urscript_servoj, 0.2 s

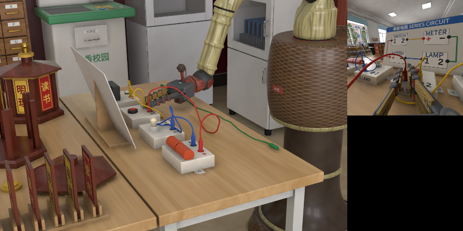R joints 18 27 93 42 140 72 11, 718 -41 846, 94 34 -6, 34 -94 1, 11. Torso joints 263. Camera 1399 1476 1407, -42 -84 -35, -89 46 -3
servoj([0.3071, 0.4768, 1.6169, 0.7260, 2.4487, 1.2589, 0.1933])
rq_move(233)
set_torso([0.263])

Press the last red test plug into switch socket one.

servoj([0.3056, 0.4744, 1.6161, 0.7274, 2.4514, 1.2529, 0.1926])
rq_move(213)
